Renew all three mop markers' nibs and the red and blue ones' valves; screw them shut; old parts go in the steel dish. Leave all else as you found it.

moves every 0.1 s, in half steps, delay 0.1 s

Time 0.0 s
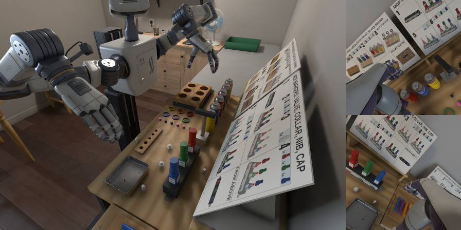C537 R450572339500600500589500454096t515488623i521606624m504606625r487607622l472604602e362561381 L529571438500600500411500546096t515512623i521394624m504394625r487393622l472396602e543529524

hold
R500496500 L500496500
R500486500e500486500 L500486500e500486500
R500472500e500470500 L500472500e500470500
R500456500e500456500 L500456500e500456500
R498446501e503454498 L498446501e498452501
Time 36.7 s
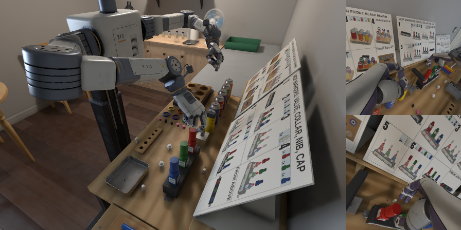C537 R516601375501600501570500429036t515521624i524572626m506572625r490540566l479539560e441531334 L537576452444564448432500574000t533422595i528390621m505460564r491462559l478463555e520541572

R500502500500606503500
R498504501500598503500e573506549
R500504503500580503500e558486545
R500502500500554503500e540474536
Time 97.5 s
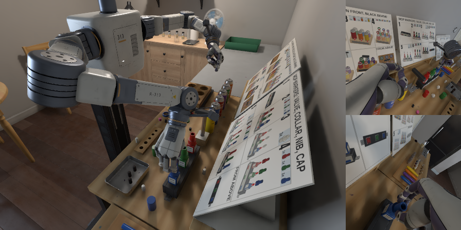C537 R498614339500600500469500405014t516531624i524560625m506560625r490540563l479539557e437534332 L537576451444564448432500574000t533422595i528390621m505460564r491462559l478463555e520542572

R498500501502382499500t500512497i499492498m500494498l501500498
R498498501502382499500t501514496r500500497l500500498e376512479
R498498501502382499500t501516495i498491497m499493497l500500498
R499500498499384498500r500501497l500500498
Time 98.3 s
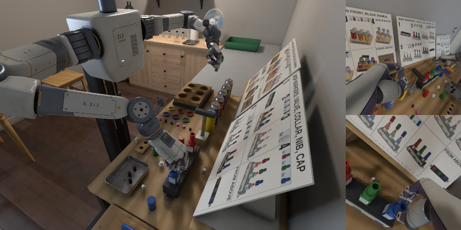C537 R497614340499600500593501464013t516532624i523560625m505559625r490541557l479541552e400536327 L537576451444564448432500573000t533422595i528390621m505460564r491462559l478463555e520542572

R500500497502434499500
R500500497500440500500e497506500
R500500497500440500500t500515495r500501499e503526498
R500500497500434500500
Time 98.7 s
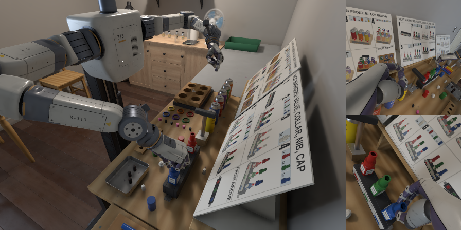C537 R498614340499600500600501509013t516532624i523560625m505559624r490542557l478542551e398534327 L537576451444564448432500573000t533422595i528390621m505460564r491462559l478463555e520542572

R499500498500428500500
R500498500502424499500
R501500502502412499500
R501500502502398499500
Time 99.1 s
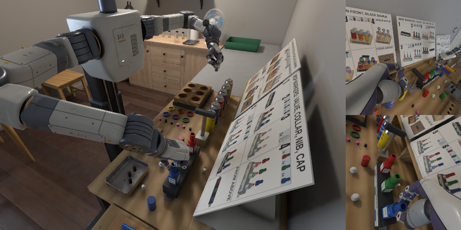C537 R497614339499600500585501552013t515532624i523560625m505559624r490543556l478542551e402539327 L537576451444564448432500573000t533422595i528390621m505460564r491462559l478463555e520542572

R501500502500386500500
R501498502500384500500e605510507
R501498502500380500500
R500498500500380500500
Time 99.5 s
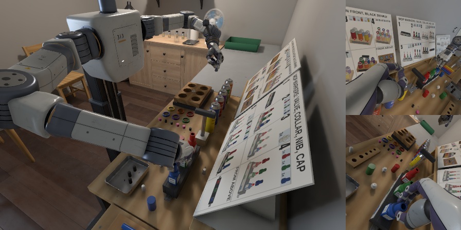C537 R498614340500600500531500595013t515532624i523560625m505559624r490543556l478542551e417543327 L537576451444564448432500573000t533422595i528390621m505460564r491462559l478463555e520542572

R500500500498380501500e609500527
R500500500498380501500t500515495m500494498
R502498499496380501500
R500500500497380502500e568490528
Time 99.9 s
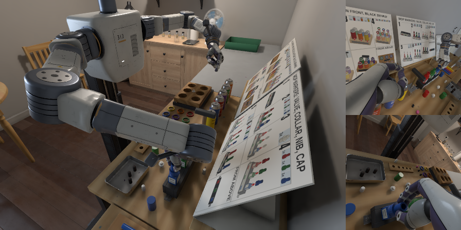C537 R498614340501600501453499588013t515532624i523560625m505559625r490543556l478542551e437543332 L537576451444564448432500574000t533422595i528390621m505460564r491462559l478463555e520542572

R500498500497394502500
R500498500498412501500t500513496i499492497m500495497
R500500497497444500500t500505499i500497499m500498499e516486509
R500500497497474500500t500499500i500501500m500501500
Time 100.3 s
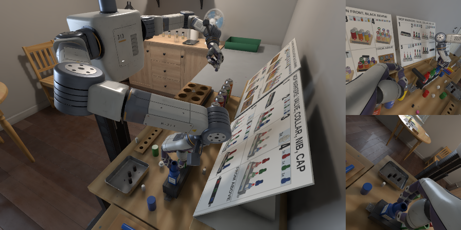C537 R498614340500600501407500537013t515532624i523560625m505559625r490543556l478542551e446542336 L537576451444564448432500574000t533422595i528390621m505460564r491462559l478463555e520542572

Rt500497500i499503500m500503500
Rt500496500i500505500m500505500
Rt500495500i500507500m500508500r500500503l500500502
Rt500497500i500505500m500505500r500499504l500499503
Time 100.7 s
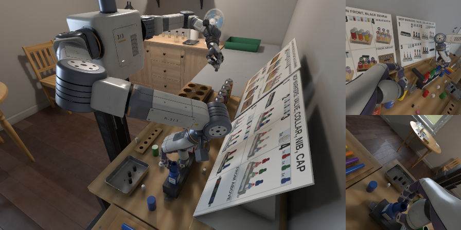C537 R498614340500600500403500526019t515529624i523563625m505562625r490543556l478542551e447540336 L537576451444564448432500574000t533422595i528390621m505460564r491462559l478463555e520542572

Rt500499500m501503500r500498507l501498506
hold
Rr500501503l500500503
R500500500500510500500r500500502l500500502
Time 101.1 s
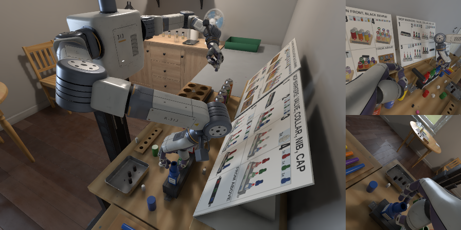C537 R498614340500600500403500526027t515526624i523568625m506568625r490541563l479540557e448540336 L537576451444564448432500574000t533422595i528390621m505460564r491462559l478463555e520542572

R500500500500530500500r500500502
R500500500500558500500
R500500500500588500500r500499501l500500501e470512485
R499500498500608500500
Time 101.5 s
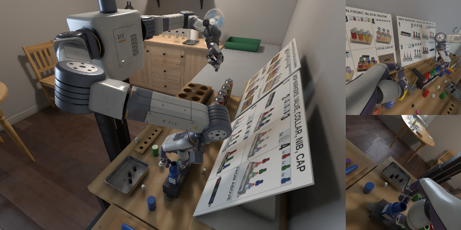C537 R498614340500600500410500543027t515526624i523568625m506568625r490541565l478540559e446541336 L537576452444564448432500573000t533422595i528390621m505460564r491462559l478463555e520542572

R499500498502618499500e432506472
R497500500502620499500
R497500500502620499500
R498500501502620499500e396496473
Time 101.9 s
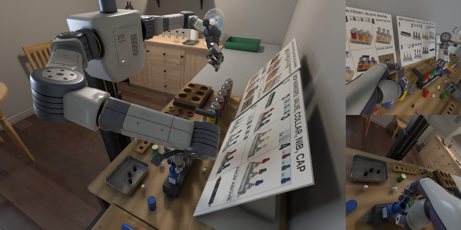C537 R498614339500600499473500596027t515526624i523568625m506568625r490540566l478540559e430544329 L537576451444564448432500574000t533422595i528390621m505460564r491462559l478463555e520542572

R500498500502620499500
R500498500499620498500
R498498501499622498500e391486493 Le500502500
R500498503500614497500
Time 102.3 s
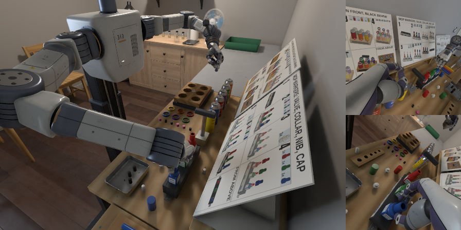C537 R498614339499600499542501591027t515526624i523568625m506568625r490540566l478540559e415542327 L537576451444564448432500573000t533422595i528390621m505460564r491462559l478463555e520542572

R500498503500598497500e432476504
R501500502500582497500
R501500502499574498500
R500500503499570498500
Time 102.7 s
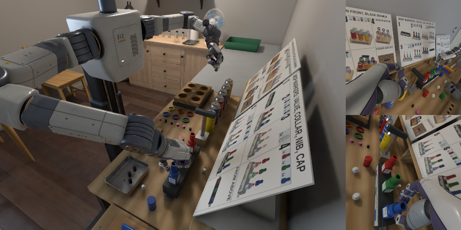C537 R498614339499600500590501544027t515526624i523568625m506568625r490540566l478540559e401538327 L537576451444564448432500573000t533422595i528390621m505460564r491462559l478463555e520542572

R500500503500568500500
R500500500500566500500
R500500500500570500500
R502500499500576500500
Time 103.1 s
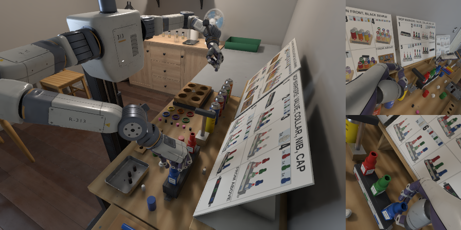C537 R497614340499600500600501500027t515526624i523568625m506568625r490540566l478540559e397537327 L537576451444564448432500574000t533422595i528390621m505460564r491462559l478463555e520542572

R502500499499582498500
R502500499499590498500
R503498500499604498500
R503500500500616500500
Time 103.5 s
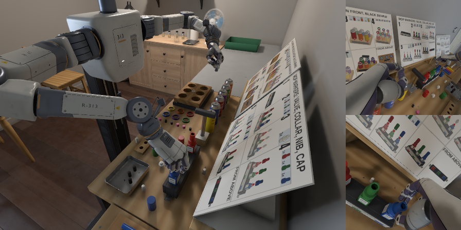C537 R497614340500600500586500449027t515526624i523568625m506568625r490540566l478540559e401538327 L537576451444564448432500574000t533422595i528390621m505460564r491462559l478463555e520542572

R503500500500620500500e617502507
R502502499500622503500
R500500500500622503500e619504520
R498500501500622503500
